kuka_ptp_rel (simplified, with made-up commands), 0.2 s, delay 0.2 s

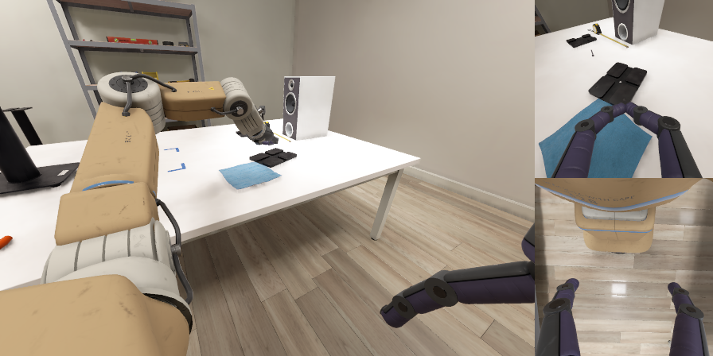R joints 158 -18 -114 56 84 115 -122, 316 44 186, -16 0 -99, 0 100 0, 126, tips 0 -74 146, 0 74 147. L joints 20 118 0 92 -53 -20 -125, 511 729 135, 56 63 -54, 74 -67 0, 0, tips 0 9 145, 0 -4 144. Torso joints 34. Camera 178 84 361, 41 79 -46, 89 -46 0

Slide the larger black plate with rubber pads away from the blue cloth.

L: PTP_REL {A1 -11.34, A2 -1.21, A3 2.63, A4 -5.62, A5 9.81, A6 -1.37, A7 -1.72}
L: GRIP(2.7)
